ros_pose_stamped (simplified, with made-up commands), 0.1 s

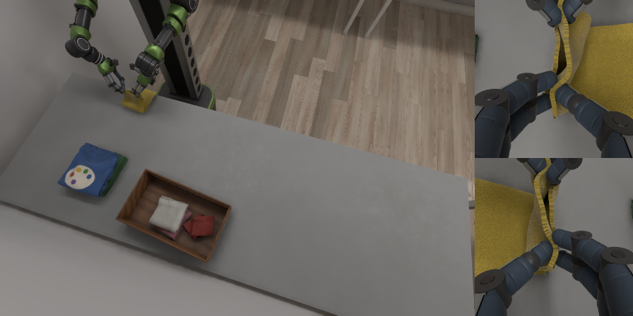R 366 -28 892, 43 53 -73, 86 0 51, 0, tips 0 -8 147, 12 6 147, -12 7 148. L 367 61 892, 43 -53 -73, -86 0 -51, 0, tips 0 8 147, 12 -5 148, -12 -6 148. Base. Camera 887 732 1835, -33 -9 -94, -28 96 1
right_pose: {position: {x: 0.3660, y: -0.0275, z: 0.8918}, orientation: {x: -0.604, y: -0.706, z: -0.370, w: 0.009}}
right_gripper: {position: 0.0000}
right_thumb: {thumb_x: 0.0000, thumb_y: -0.0080, thumb_z: 0.1470}
right_index: {index_x: 0.0115, index_y: 0.0062, index_z: 0.1473}
right_middle: {middle_x: -0.0115, middle_y: 0.0068, middle_z: 0.1484}
left_pose: {position: {x: 0.3668, y: 0.0606, z: 0.8920}, orientation: {x: 0.605, y: -0.707, z: 0.366, w: 0.009}}
left_gripper: {position: 0.0000}
left_thumb: {thumb_x: 0.0000, thumb_y: 0.0080, thumb_z: 0.1469}
left_index: {index_x: 0.0115, index_y: -0.0054, index_z: 0.1475}
left_middle: {middle_x: -0.0115, middle_y: -0.0060, middle_z: 0.1478}
base: {forward: 0.0000, left: 0.0000, turn_left: 0.000}

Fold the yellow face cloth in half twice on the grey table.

right_pose: {position: {x: 0.3829, y: -0.0272, z: 0.8931}, orientation: {x: -0.615, y: -0.705, z: -0.352, w: 0.030}}
right_thumb: {thumb_x: 0.0000, thumb_y: 0.0077, thumb_z: 0.1398}
right_index: {index_x: 0.0115, index_y: -0.0047, index_z: 0.1425}
right_middle: {middle_x: -0.0115, middle_y: -0.0061, middle_z: 0.1426}
left_pose: {position: {x: 0.3828, y: 0.0604, z: 0.8943}, orientation: {x: 0.616, y: -0.706, z: 0.348, w: 0.030}}
left_thumb: {thumb_x: 0.0000, thumb_y: -0.0080, thumb_z: 0.1394}
left_index: {index_x: 0.0115, index_y: 0.0062, index_z: 0.1424}
left_middle: {middle_x: -0.0115, middle_y: 0.0056, middle_z: 0.1426}
base: {forward: -0.0001, left: 0.0000, turn_left: 0.000}
